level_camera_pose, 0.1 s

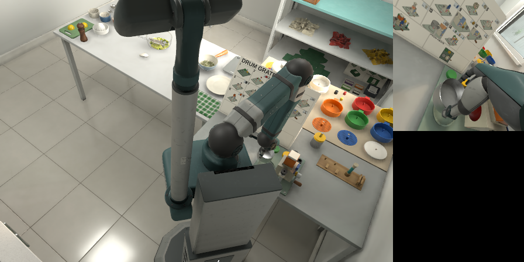R 448 1192 849, -2 100 0, 77 2 63, 51, tips 15 1 125, 15 90 125, 6 45 63. Base. Camera 2150, 6 78 63, 100 -7 0
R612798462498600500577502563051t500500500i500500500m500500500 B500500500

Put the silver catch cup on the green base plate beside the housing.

R616806456498600499581502558036t500510500i500490500
